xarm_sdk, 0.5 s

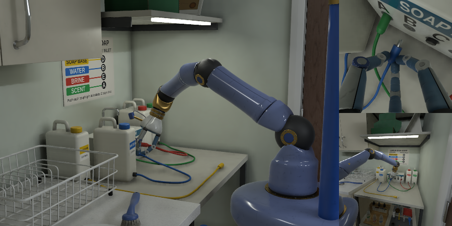R 678 -150 949, 31 34 -89, 6 -94 -34, 9, tips 0 -20 148, 6 6 146, -9 4 147. Camera -163 1237 1389, 45 -88 -17, -89 -45 -1
arm.set_servo_cartesian([678.0, -149.6, 949.2, -159.2, -17.8, -3.2])
arm.set_gripper_position(54)
arm.move_thumb(0.0, -20.0, 148.4)
arm.move_index(5.6, 5.8, 145.8)
arm.move_middle(-8.6, 4.2, 147.1)

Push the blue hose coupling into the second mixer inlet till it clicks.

arm.set_servo_cartesian([680.2, -148.7, 946.7, -159.1, -18.2, -3.4])
arm.set_gripper_position(63)
arm.move_thumb(0.0, 10.6, 131.0)
arm.move_index(-3.4, -13.7, 134.3)
arm.move_middle(-6.3, -12.8, 141.2)
